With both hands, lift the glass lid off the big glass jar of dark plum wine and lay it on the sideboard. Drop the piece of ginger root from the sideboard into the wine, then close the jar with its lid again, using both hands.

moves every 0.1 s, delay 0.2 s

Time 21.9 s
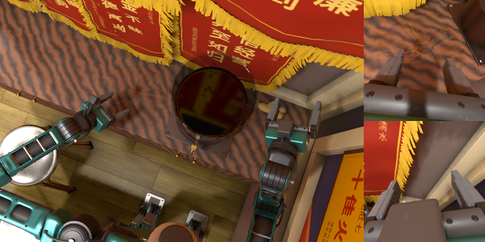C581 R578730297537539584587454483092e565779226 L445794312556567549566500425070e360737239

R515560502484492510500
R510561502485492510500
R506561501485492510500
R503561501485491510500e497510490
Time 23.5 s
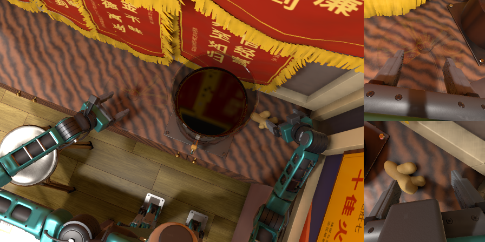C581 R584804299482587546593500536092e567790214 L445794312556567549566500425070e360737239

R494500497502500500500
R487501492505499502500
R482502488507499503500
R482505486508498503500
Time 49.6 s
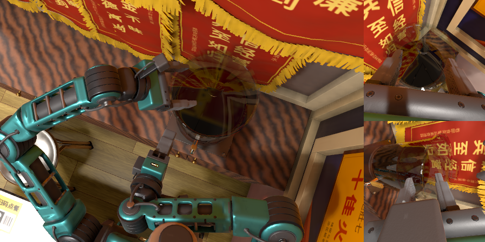C581 R490716274531553579520415549038e547683227 L503695300573567514519500402075e402696272

done
